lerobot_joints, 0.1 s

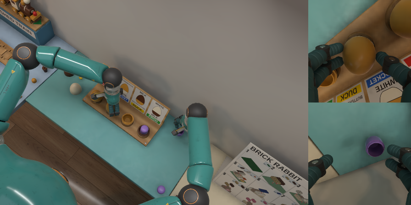R joints 135 69 -105 80 109 -81 -34, 612 -279 65, 6 -3 -100, 37 93 -1, 79, tips 0 -49 146, 12 48 147, -12 47 147. L joints 133 48 -90 91 -71 84 119, 522 43 57, 0 0 -100, 64 77 0, 47, tips 0 33 145, 12 -31 146, -12 -31 146. Torso joints 359. Base. Camera 102 -298 1216, 42 16 -89, 58 -80 13
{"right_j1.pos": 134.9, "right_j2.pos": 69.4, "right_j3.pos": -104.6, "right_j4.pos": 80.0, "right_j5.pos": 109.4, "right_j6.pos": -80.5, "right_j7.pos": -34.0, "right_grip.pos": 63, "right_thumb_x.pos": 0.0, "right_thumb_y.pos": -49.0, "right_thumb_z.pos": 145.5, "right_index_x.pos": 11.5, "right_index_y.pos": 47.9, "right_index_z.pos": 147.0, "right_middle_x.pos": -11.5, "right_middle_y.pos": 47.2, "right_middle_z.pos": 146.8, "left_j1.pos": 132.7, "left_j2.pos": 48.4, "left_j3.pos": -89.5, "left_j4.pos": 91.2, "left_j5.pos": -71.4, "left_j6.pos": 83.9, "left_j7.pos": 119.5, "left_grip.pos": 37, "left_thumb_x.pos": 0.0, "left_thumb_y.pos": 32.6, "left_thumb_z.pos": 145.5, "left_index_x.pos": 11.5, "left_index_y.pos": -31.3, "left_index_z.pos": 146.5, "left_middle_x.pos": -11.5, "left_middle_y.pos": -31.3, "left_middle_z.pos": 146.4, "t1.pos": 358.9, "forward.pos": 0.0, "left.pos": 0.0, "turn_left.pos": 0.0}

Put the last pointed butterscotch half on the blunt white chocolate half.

{"right_j1.pos": 135.5, "right_j2.pos": 68.8, "right_j3.pos": -105.0, "right_j4.pos": 79.4, "right_j5.pos": 110.2, "right_j6.pos": -80.6, "right_j7.pos": -35.0, "right_grip.pos": 53, "right_thumb_x.pos": 0.0, "right_thumb_y.pos": -45.0, "right_thumb_z.pos": 145.5, "right_index_x.pos": 11.5, "right_index_y.pos": 36.7, "right_index_z.pos": 147.0, "right_middle_x.pos": -11.5, "right_middle_y.pos": 36.0, "right_middle_z.pos": 146.9, "left_j1.pos": 134.4, "left_j2.pos": 49.2, "left_j3.pos": -88.5, "left_j4.pos": 90.5, "left_j5.pos": -69.9, "left_j6.pos": 86.1, "left_j7.pos": 118.8, "left_grip.pos": 45, "left_thumb_x.pos": 0.0, "left_thumb_y.pos": 39.6, "left_thumb_z.pos": 145.5, "left_index_x.pos": 11.5, "left_index_y.pos": -38.9, "left_index_z.pos": 146.4, "left_middle_x.pos": -11.5, "left_middle_y.pos": -38.8, "left_middle_z.pos": 146.4, "t1.pos": 358.4, "forward.pos": -0.1, "left.pos": 0.0, "turn_left.pos": 0.0}
